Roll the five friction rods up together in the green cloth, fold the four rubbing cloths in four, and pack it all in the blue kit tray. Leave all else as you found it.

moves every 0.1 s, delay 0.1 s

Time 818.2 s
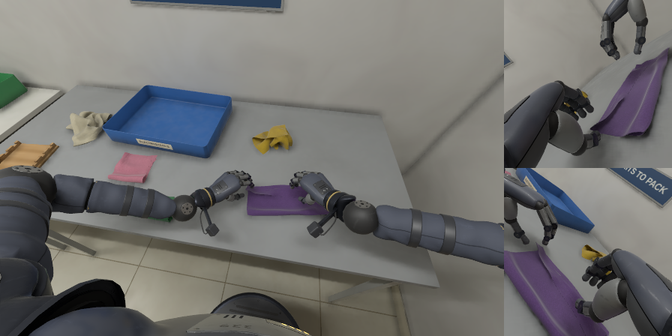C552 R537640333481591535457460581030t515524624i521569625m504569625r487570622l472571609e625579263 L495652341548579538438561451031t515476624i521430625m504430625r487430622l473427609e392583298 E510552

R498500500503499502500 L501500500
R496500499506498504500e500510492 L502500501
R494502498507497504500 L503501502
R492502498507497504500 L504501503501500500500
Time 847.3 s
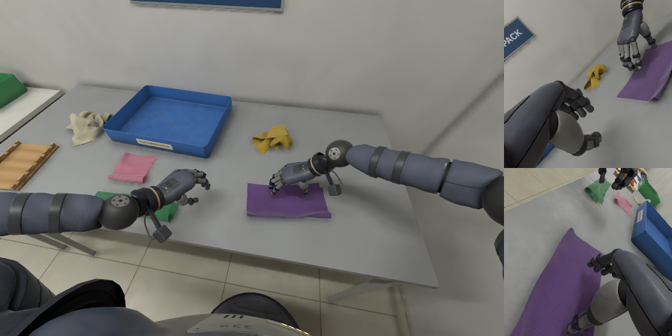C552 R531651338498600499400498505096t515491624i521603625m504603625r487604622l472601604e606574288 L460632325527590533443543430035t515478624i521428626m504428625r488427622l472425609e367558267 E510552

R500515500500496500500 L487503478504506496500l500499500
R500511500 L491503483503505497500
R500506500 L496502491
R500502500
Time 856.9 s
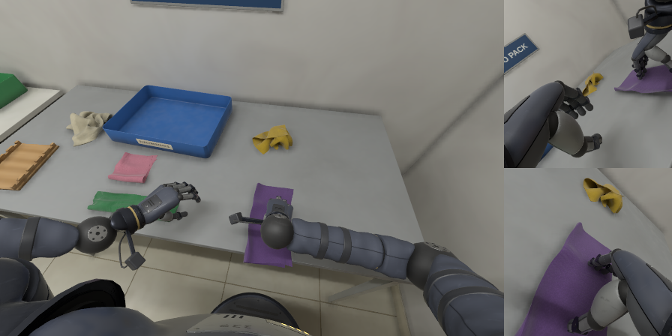C552 R516658316500600502523498597095t515494624i521604625m504605625r487605622l472603603e589612272 L456633317535587536440550437040t515481624i521426626m503426625r487425622l472424609e366556260 E510552

Rt502499500
hold
Rm501498500
Rt502500500
Rm500497501
R500501499i500499500 L502501497501500500500l500499500
R500497499 L507505490502501499500
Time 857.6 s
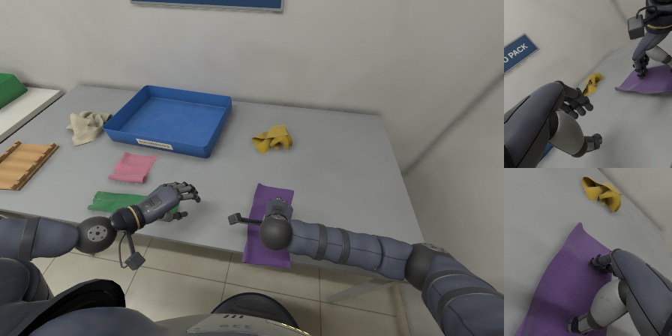C552 R516658316500600502523498597095t516494623i521604625m504604626r487605622l472603603e589612272 L456634316535586536440550437040t515481624i521426626m503426625r487425622l472423609e366556260 E510552

R501493499500499499500t501501500m500497500r500499500 L512508482503502497500t500502500i500498500m501498500r500498500l500498500
R501488498500497500500t499498501m500499500 L516511475504503496500
R502485496501496500500t498498501i500498501r500498500l500499501 L519513471505504495500t500502500m500498500l500498500
R504485494503495500500 L519514473506504494500
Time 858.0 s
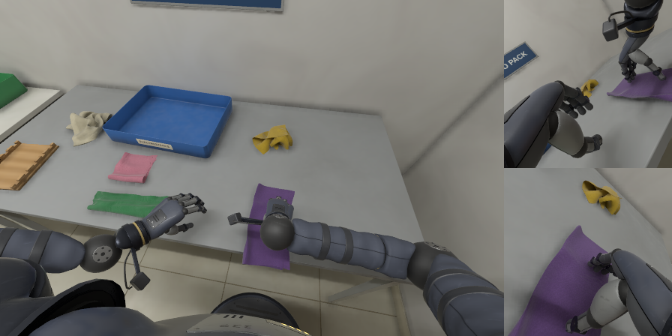C552 R516653315500600502520498598096t516492624i521603625m504602626r487604622l472602603e591611272 L463638306541582540441557443044t515482624i521424626m504424625r487423622l472421610e368561266 E510552

R506486491505493500500t499502501i500497501m500501500r500496500l500497501 L517514477506504493500i500499500r500499500e509525517
R509488486509490500500t500508502i500496501m500499500l500498501 L514512482505504494500e508523511
R514489481512488501500t500504500i500497500m500497500r500496500l500501500 L511510485505503494500t500501500m500499500
R518489477513487501500i500497499m500497499e537486480 L509509488505503494500
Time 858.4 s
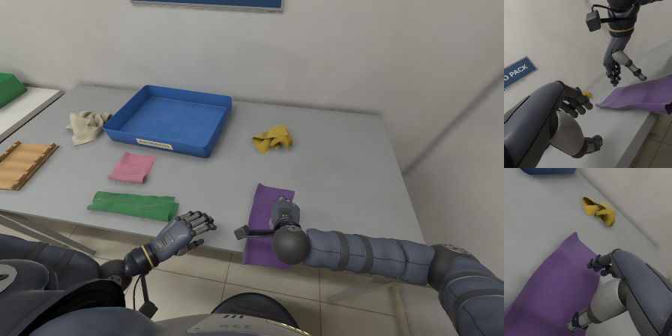C552 R520647310498599515506485599087t515497626i521598626m504601626r487599622l472601604e601608268 L469643298551574544444567452045t515483624i522423626m504423625r487422622l472421610e371571272 E510552

R521490473513487501500t500500499i500498499m500496499r500496500l500498501 L508509489504503495500l500499500
R521491472513487501500t500502499i500497499m500496499l500496502 L507509492504503495500
R520493471512488501500t500504500i500496500m500495500r500496500l500495502 L506508493504503495500t500501500i499499500r500499500
R519495472512488501500t500501500i500499500m500499500r500497500l500496502 L506508493504503495500
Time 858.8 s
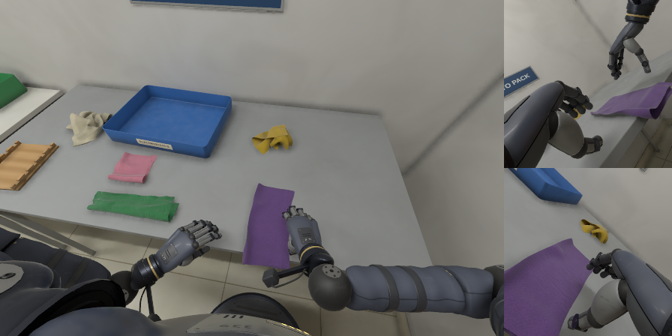C552 R529643299493594533488466593080t515499624i521594625m504595625r487595622l472595607e617601255 L473646294559567546448575459046t515484624i521423626m504422625r487422622l472420610e375578276 E510552

R516496474513487501500t500506501i500496501m500497501r500495500l500496501 L506508492504503494500i500499500
R512497476513487501500t500504500i500496500m500495500e524479469 L507509492505503494500
R507499479513488502500t500504500i500497500m500498500r500496500l500498501e519482475 L508509493504503495500
R503502483513490505500t500498500i500500499m500499500r500499500 L508510493503502495500
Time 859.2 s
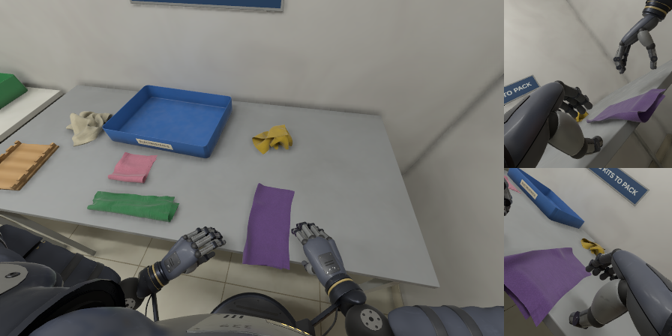C552 R534641289483586549472448581071t515504625i521590625m504591625r487590622l472591608e628592242 L476649291566558547453581466047t515484624i521422626m504422625r487422622l472420610e379585278 E510552

R501506485513491507500t500503500i500496500m500495500r500496500l500497501 L508510492503502495500m500499500r500499500l500499500
R500509485514491508500t500502499 L509510492504502495500
R499513486514491508500i500495500m500495500r500496500l500497500 L509511492503502496500
R500516487514492508500t500503500i500497500m500496500l500498500 L509511492503502496500
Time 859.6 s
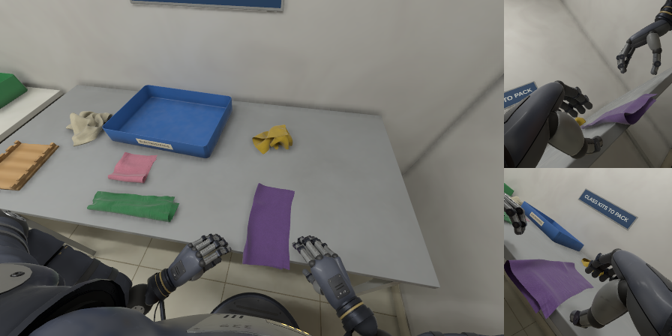C552 R534645283467572561469430565065t516506624i521586625m504586625r487586622l473588609e629591235 L480654288572551548458586472048t515484624i521422626m504421625r487421622l472419610e385593280 E510552

R500520488514492508500t499506500i500496500m500496500r500496500l500497500 L509511493503502495500t500501500i500499500
R499523488514491508500t500506500m500499500 L509512493503502495500
R499525489513491508500t500501500m500499500r500499500 L509512493503502495500
R499527489513491508500t500502500i500499500r500498500l500498500 L509512494503502496500
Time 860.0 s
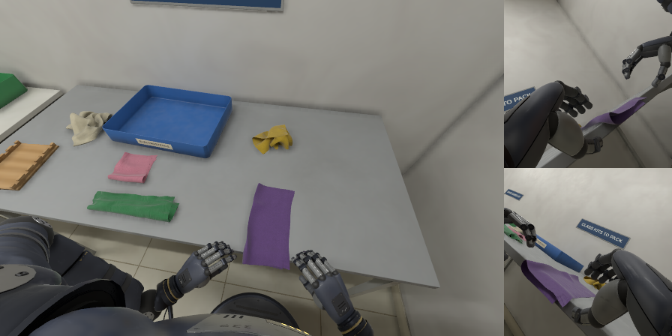C552 R533654277451553569471415545056t515511624i521582625m504584625r487583622l473585609e625598236 L484658284577543548464590477049t514485624i521421626m504421625r487421622l472419610e391601280 E510552

R499526491512492507500t500507500i500496500m500497500r500497500l500497500 L509511494503502496500m500499500r500499500l500499500
R500520494509494505500t500501500i500499500m500499500l500498500 L507508496502502497500
R500513496506497503500t500506500i500496500m500498500 L504505497
Rt500499500i500499500m500498500
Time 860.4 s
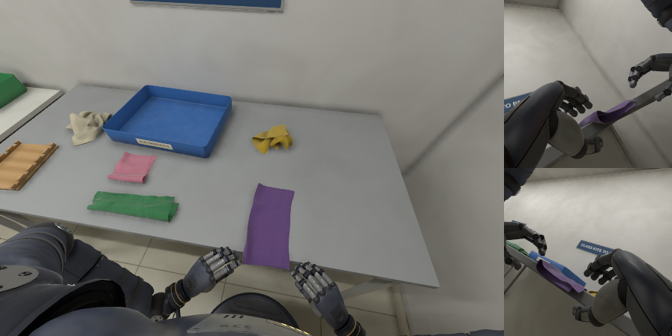C552 R532662274441538571476408529050t515515624i521579625m504582625r487580622l473582609e618606239 L487662282580538547467593481049t514485624i521421626m504420625r487420622l472418610e396606280 E510552

L500500500500500500500
Ri500501500
hold
R498500503500499500500 L502500501t501501500i500499500
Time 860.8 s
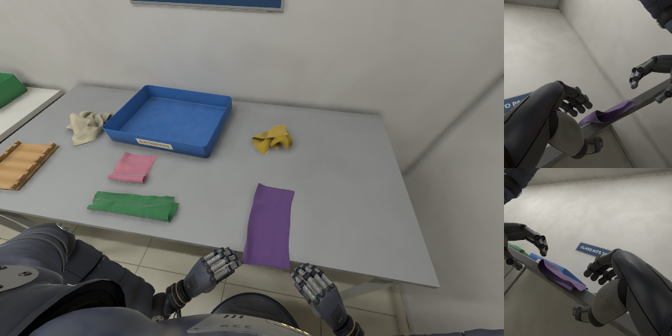C552 R532662274441538571475407529050t515514624i521579625m504580625r487580622l473582609e618606239 L487662282580538547467593481049t514485624i521421626m504420625r487420622l472418610e396606280 E510552

R491500509e495502510 L507499503500500499500
R486500514 L512498506t500501500m500499500r500499500l500499500
R484499516 L514498507t500501500
R485499514t500501500m500499500l500499500 L514498507m501500500r500500499e507502508
